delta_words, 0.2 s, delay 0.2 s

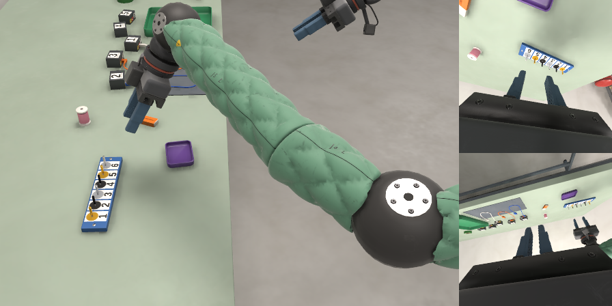R 162 478 1020, -81 59 -3, 3 0 -100, 13. L -194 542 763, -49 86 -12, 24 0 -97, 40. Camera 686, 0 64 77, 100 0 0

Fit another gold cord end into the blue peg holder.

R left 1 L right 6 up 8 away 3 tipaway 0
